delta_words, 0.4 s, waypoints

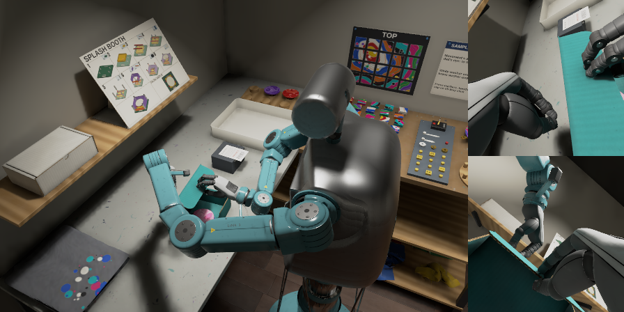R -159 930 943, -86 40 33, -37 -92 14, 11, tips 13 35 125, 17 60 126, 4 62 126. L -261 923 923, 1 99 -14, 12 -14 -98, 0, tips 15 -43 124, 21 -54 125, 4 -49 125. Base. Camera 1129, -3 64 77, 100 5 0

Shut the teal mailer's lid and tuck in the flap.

R right 28 down 40 near 10 tipnear 1 tipright 3 open 27t502488500i505515497m500514499 L right 48 down 26 away 34t500497499i500502499m500501500 B500500500
